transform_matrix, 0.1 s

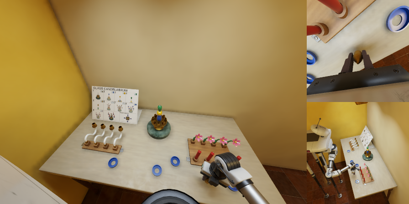R 516 -172 824, 0 0 -100, -17 -99 -1, 27. Base. Camera 250 32 1483, 73 29 -62, 37 -93 0
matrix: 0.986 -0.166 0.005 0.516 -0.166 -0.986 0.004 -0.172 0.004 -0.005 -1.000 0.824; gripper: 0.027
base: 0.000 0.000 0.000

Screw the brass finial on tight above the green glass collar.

matrix: 0.992 -0.123 -0.007 0.535 -0.123 -0.992 0.009 -0.135 -0.008 -0.008 -1.000 0.861; gripper: 0.000
